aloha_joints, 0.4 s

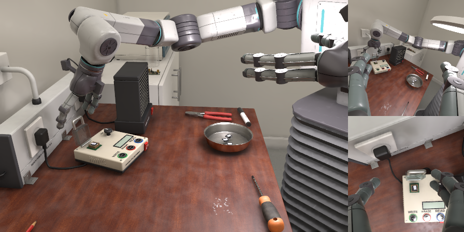R joints 84 39 -53 60 -141 96 -18, 760 -426 150, 20 -39 -90, -89 -46 0, 95, tips 0 -58 145, 12 54 147, -12 54 147. L joints 58 25 -13 100 119 -84 59, 588 70 384, -19 -98 -7, -97 17 20, 126, tips 0 75 145, 12 -74 147, -12 -74 147. Torso joints 180. Camera 1053 354 508, -57 -71 -42, -78 63 -1
[1.008, 0.441, -0.229, 1.753, 2.080, -1.466, 1.037, 1.00, 0.000, 0.075, 0.145, 0.012, -0.074, 0.147, -0.012, -0.074, 0.147, 1.465, 0.673, -0.923, 1.044, -2.466, 1.679, -0.320, 0.75, 0.000, -0.058, 0.145, 0.012, 0.054, 0.147, -0.012, 0.054, 0.147, 0.180]

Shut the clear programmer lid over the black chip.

[1.006, 0.442, -0.228, 1.753, 2.080, -1.467, 1.035, 1.00, 0.000, 0.075, 0.145, 0.012, -0.074, 0.147, -0.012, -0.074, 0.147, 1.480, 0.693, -1.047, 1.077, -2.578, 1.589, -0.249, 0.53, 0.000, -0.046, 0.146, 0.012, 0.036, 0.147, -0.012, 0.036, 0.147, 0.180]
